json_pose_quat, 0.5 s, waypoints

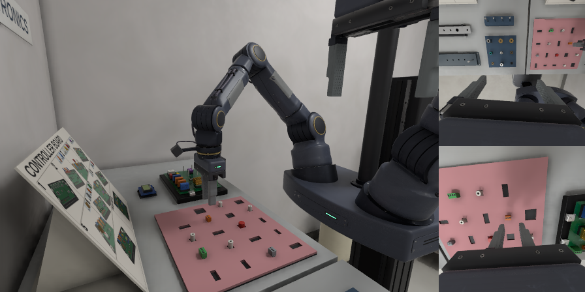R 498 -68 65, 0 0 -100, 10 -99 0, 31. L 392 290 358, 0 0 -100, 0 -100 0, 110. Base. Camera 686 510 347, -35 -91 -21, -94 35 1
{"right": {"position": [0.498, -0.068, 0.065], "rotation": [0.000, 0.999, 0.051, -0.002], "gripper": 0.031}, "left": {"position": [0.392, 0.290, 0.358], "rotation": [0.000, -1.000, 0.000, 0.001], "gripper": 0.110}, "base": [0.000, 0.000, 0.000]}

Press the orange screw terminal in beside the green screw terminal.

{"right": {"position": [0.503, -0.058, 0.043], "rotation": [-0.002, 0.999, 0.051, 0.001]}}
